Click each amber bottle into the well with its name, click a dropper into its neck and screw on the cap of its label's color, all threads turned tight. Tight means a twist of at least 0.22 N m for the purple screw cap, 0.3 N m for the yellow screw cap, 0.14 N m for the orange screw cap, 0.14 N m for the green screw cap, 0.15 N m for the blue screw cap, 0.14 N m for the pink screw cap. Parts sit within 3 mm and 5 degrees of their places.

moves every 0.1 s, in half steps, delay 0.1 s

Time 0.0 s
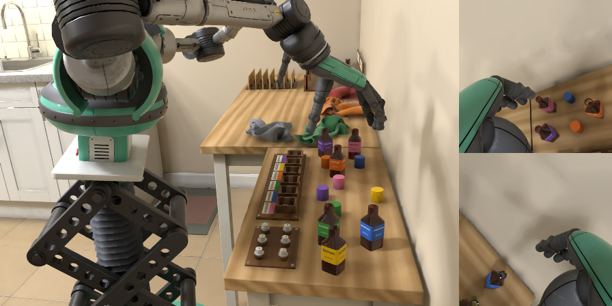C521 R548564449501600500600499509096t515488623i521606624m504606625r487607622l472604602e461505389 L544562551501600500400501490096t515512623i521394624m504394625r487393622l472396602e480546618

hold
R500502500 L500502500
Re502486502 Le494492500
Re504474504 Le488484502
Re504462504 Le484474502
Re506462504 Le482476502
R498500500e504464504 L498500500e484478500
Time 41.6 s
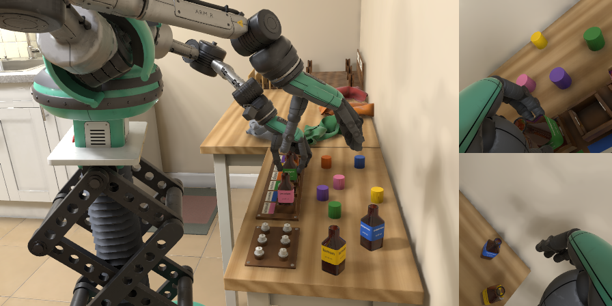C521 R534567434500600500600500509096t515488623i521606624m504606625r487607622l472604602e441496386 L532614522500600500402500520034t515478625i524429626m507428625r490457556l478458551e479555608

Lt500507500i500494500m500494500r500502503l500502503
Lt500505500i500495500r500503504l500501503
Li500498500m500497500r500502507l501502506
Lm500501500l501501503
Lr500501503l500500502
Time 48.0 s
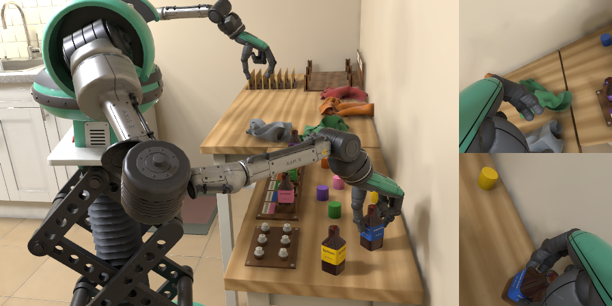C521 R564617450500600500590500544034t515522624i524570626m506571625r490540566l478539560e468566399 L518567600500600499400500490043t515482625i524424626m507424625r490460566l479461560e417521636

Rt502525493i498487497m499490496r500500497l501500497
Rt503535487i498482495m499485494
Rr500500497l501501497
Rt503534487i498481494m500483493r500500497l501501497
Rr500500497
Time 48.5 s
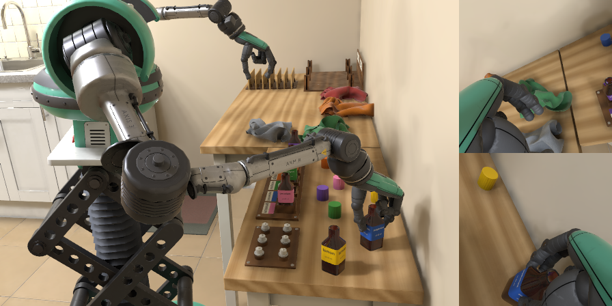C521 R564617450500600500590500544030t516525624i524569625m506570625r490540563l479539556e468566399 L518567599500600499400500490043t515482625i524424626m507424625r490460566l479461560e417521636

Rr500500497l500500498
Rr500500497l500500498
hold
R500488500r500501497l500501498
R500472502500502500500
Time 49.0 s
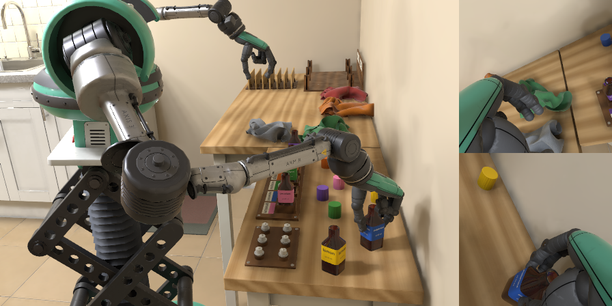C521 R564617450500600500590500544030t516525624i524569625m507569625r490540559l479540553e468566399 L518567599500600499400500490043t515482625i524424626m507424625r490460566l479461560e417521636

R498446506500506500500
R490426514500510500500r499501499l500501499
R479412532500516500500
R465408557500522500500
R452416579500526500500r500502499
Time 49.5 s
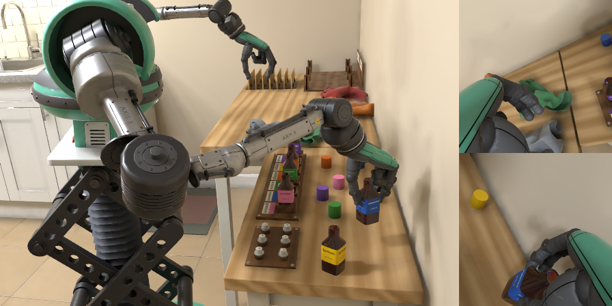C521 R561601455500600500593500536030t516525624i524569625m507569625r490542557l478542551e469563397 L518567599500600499400500490043t515482625i524424626m507424625r490460566l479461560e417521636

R442432595500530502500
R434452607500530502500
R432470613500532502500
R428488618500532502500
R428506618500532500500
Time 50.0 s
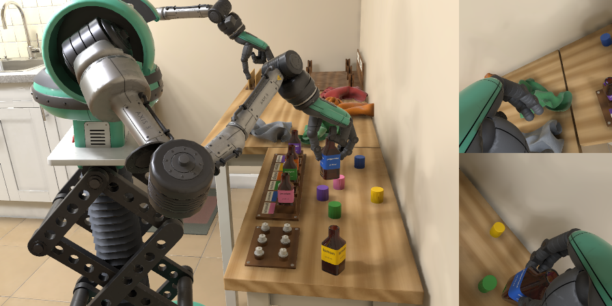C521 R546588479500600500599500510030t516525624i524569625m507569625r490543556l478542551e476568406 L518567599500600499400500490043t515482625i524424626m507424625r490460566l479461560e417521636

R430526613500530500500
R436546605500528502500
R448558587500524502500e506536580
R461568561498518502500e495528554
R477564536498514500500e487522530
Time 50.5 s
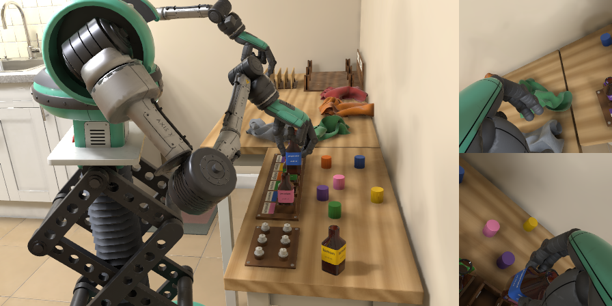C521 R531597504500600500599500486030t516525624i524569625m507569625r490543556l478542551e482580429 L518567600500600499400500490043t515482625i524424626m507424625r490460566l479461560e417521636

R486554516500510500500e484518514
R494534506
hold
R500504500
hold
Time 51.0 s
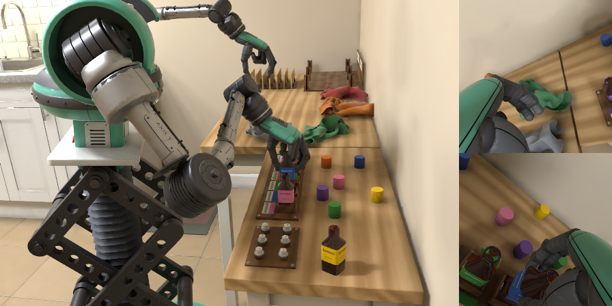C521 R529607508501600500598499480030t516525624i524569625m507569625r490543556l478542551e479584433 L518567599500600499400500490043t515482625i524424626m507424625r490460566l479461560e417521636

hold
R500508500
R502518500500502500500
R502526500
R500528500
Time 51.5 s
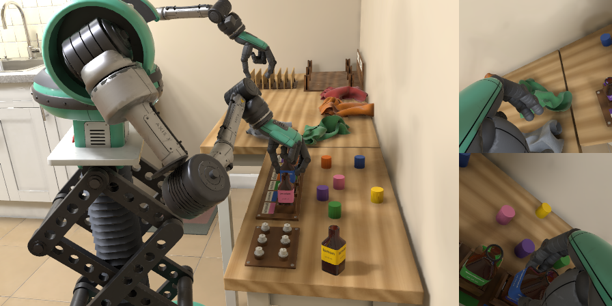C521 R529610507500600500598500479030t516525624i524569625m507569625r490543556l478542551e479584433 L518567600500600499400500490043t515482625i524424626m507424625r490460566l479461560e417521636

R498528500
R500528500
R500528500
R500526498
R498526498
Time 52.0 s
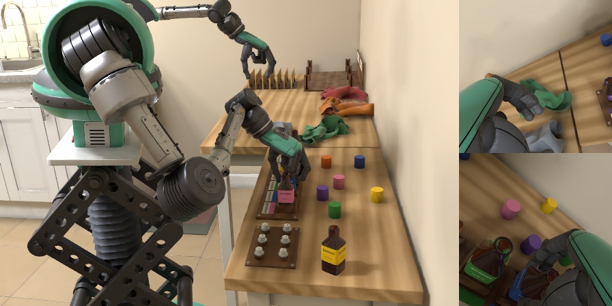C521 R529615508501600501598499479029t515524624i524568625m507569624r490543556l478542551e477585433 L518567599500600499400500490043t515482625i524424626m507424625r490460566l479461560e417521636

hold
R498514500m499485495
R498504498
R498496498
R498490500
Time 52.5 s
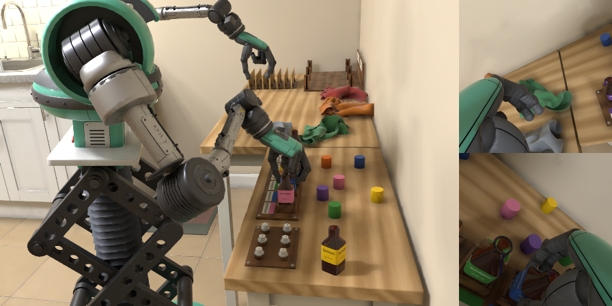C521 R529615508501600500598499479029t515524624i524568625m507569624r490543556l478542551e477585433 L518568599500600499400500490043t515482625i524424626m507424625r490460566l479461560e417521636

R498488500
L498498500
hold
hold
R500492500t501518495i499491498m499492497
Rt500499500i500499500m500499500
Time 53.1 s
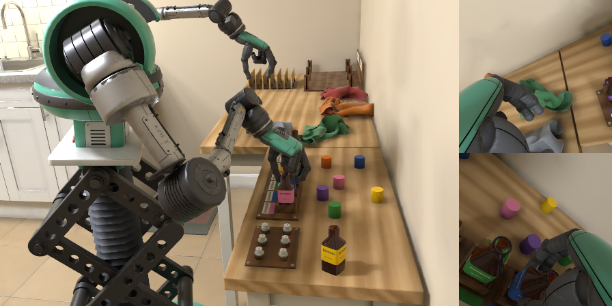C521 R529615508501600500598499479030t515524624i524568625m507569625r490543556l478542551e477585433 L518567600500600499400500490043t515482625i524424626m507424625r490460566l479461560e417521636

Ri500501500m500501500
Rt500499500i500502500m500502500
R498498500t500499500i500502500m500502500
Rt500498500i500503500m500503500
Rt500494500i500506500m500506500r500498503l500499501
Rt500496500i499504500m500505500r500499503l501498505
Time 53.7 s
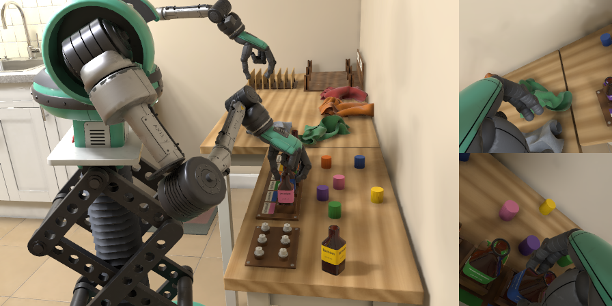C521 R529614508501600500598499479036t515521624i524571625m507572625r490543556l478542551e477585433 L518567600500600499400500490043t515482625i524424626m507424625r490460566l479461560e417521636

Rt500498500m500502500r500498507l500499504
Rr500500504l500499503
Rr500499502l500500502
Rr500500502
Rl500500502
Rr500500502
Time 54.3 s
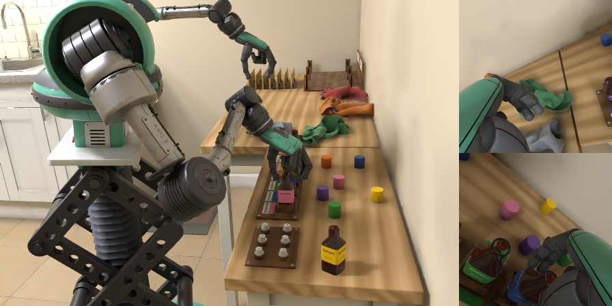C521 R529614508500600500598500479044t515517624i523575625m507576625r490541563l478540557e477585433 L518567600500600499400500490043t515482625i524424626m507424625r490460566l479461560e417521636

Rr500500502l500500502
R500496500
R500482500l501500501e510492500
R500462500t500498500i500503500m500503500r500499501
R500440494t500497500l501499501
R502430480500504502500i500503500
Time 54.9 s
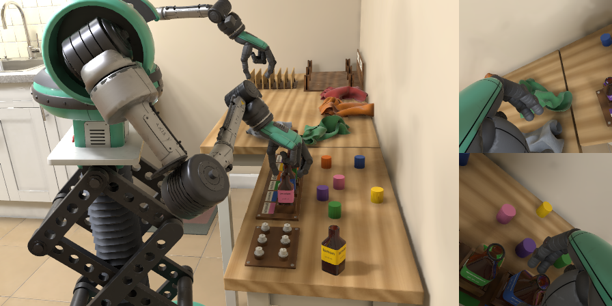C521 R529609507501600500598499479046t515516624i523577625m507577625r490541566l479540559e479584433 L518567600500600499400500490043t515482625i524424626m507424625r490460566l479461560e417521636

R509436444500510502500
R516456404500518500500
R519472378498524500500e478478420
R519482372498526500500e472474415
R519488370498528500500e464470417
